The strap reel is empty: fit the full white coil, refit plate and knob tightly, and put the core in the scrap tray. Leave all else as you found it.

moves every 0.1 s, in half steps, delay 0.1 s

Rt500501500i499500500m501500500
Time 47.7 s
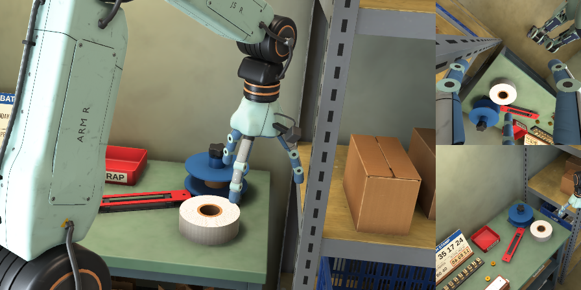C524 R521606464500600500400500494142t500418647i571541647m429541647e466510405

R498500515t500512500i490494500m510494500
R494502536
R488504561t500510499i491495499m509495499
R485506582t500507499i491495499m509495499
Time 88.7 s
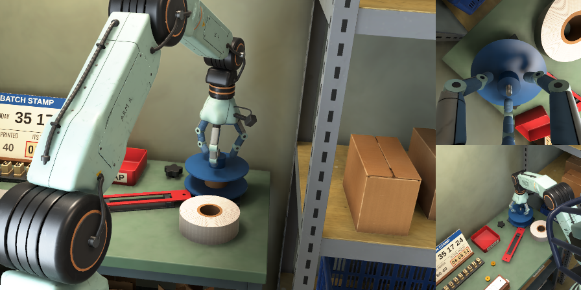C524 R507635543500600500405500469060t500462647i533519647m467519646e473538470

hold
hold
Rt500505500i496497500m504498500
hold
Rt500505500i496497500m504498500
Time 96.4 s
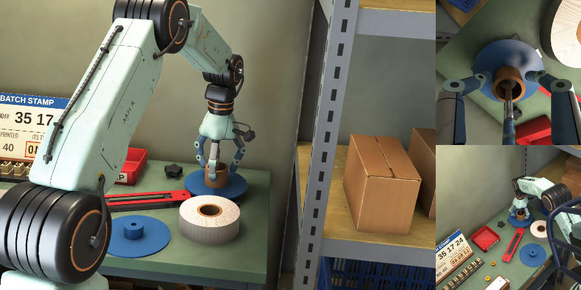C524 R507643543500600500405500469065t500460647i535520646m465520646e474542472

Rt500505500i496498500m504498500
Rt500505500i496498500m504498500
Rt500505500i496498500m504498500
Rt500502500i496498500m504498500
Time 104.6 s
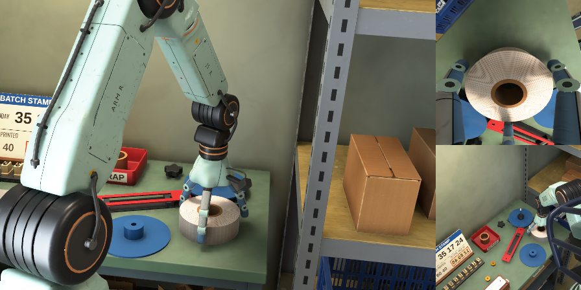C524 R503653503500600500405500469142t500421647i568539647m432539647e471524456

Rt500503499i497499499m503498499
Rt500503500i497499500m503498500
Rt500503500i496498500m504498500
Rt500503500i496498500m504498500
Rt500503500m504498500
Rt500503500i501501500m499500500
Rt500503500i501501500
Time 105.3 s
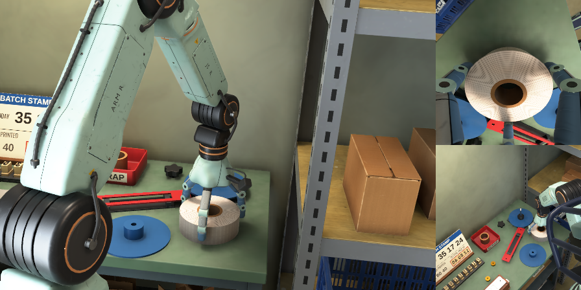C524 R503653503501600500405501469129t500429647i564537647m437536647e471524456

Rt500503500
Rt500505501i490494502m511494502
Rt500520502i470483502m530483502
Rt500535500i454473497m547473496
R500496500t500538499i450471494m550472493
R500476500
R499452502
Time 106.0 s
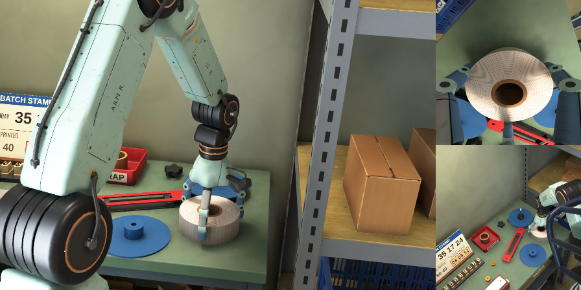C524 R503652503500600500405500469123t500432647i561535647m439535647e471524456

R500424507
R503404518m549471493
R503400533
R505406550
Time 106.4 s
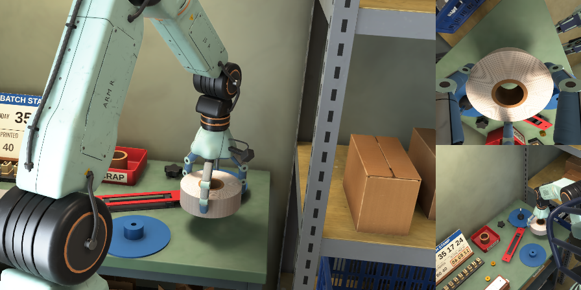C524 R503634506501600500405501469123t500432647i561535647m439535647e467519449

R507420565
R509434578
R508448590
R509458597
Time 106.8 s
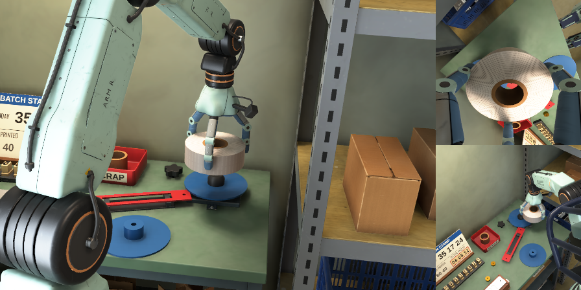C524 R505618521501600500405500469123t500432647i561535647m439535647e466519450

R510476595
R508490587
R507510561
R503524533
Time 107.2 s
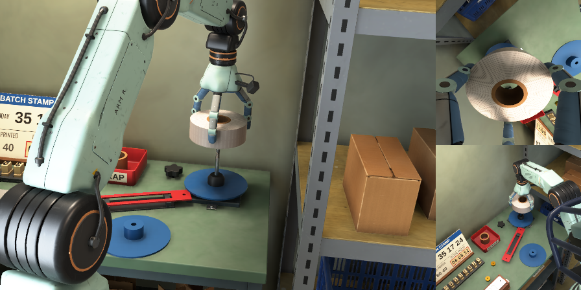C524 R506614541500600499405500469123t500432647i561535647m439535647e470530463

R500518512
hold
hold
hold
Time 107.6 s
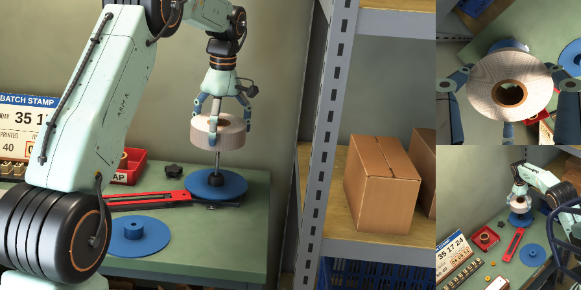C524 R506617543500600500405500469123t500432647i561535647m439535647e471534466

R503518499
R504538500
R503558499
R500570500
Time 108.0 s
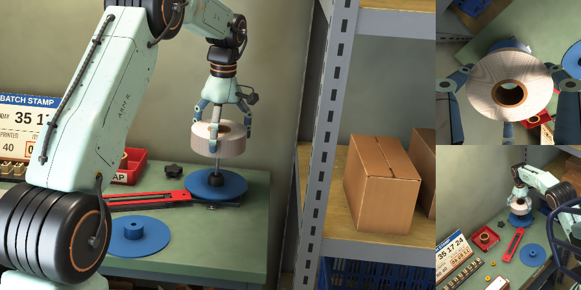C524 R507623543500600500405500469123t500432647i561535647m439535647e472535467

R500572500
R500572500
R500562500
R499550497
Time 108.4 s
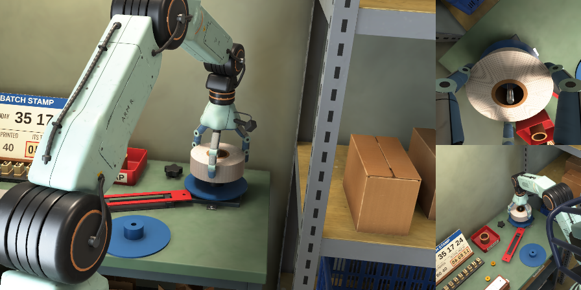C524 R507639543500600500405500469123t500432647i561535647m439535647e473540471

R499534497
R500522500
R500508500
R500502500
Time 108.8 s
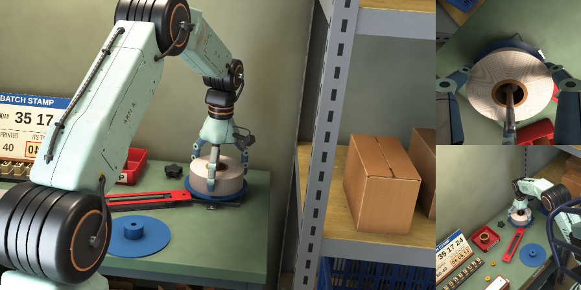C524 R507646543500600500405500469123t500432647i561535647m439535647e474543473

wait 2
Rt500519501i474485501m526484501
R500502500500502500500t500501500i500500501m500500501
Rt500498500i502501500m498501500
R500500500t500496500i503502500m497502500
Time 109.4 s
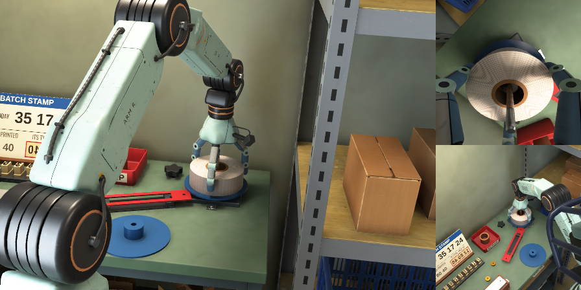C524 R507646543500600500405500470127t500431647i563536647m437536647e474543473

R500488500t500489500i507504500m493504500
R500474500500498500500t500489500i507504500m492505500
R500458500m495503500
R501450498
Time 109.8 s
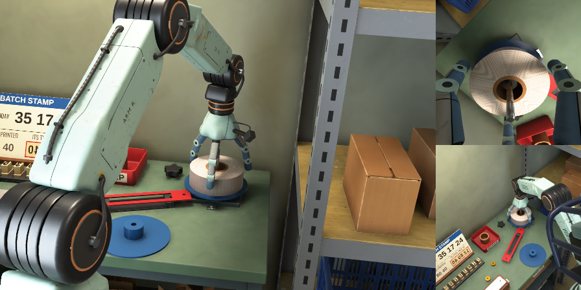C524 R507642543500600500405500469142t500419647i571541647m429541647e474542473

R501458498
R500470500
R499486502
hold
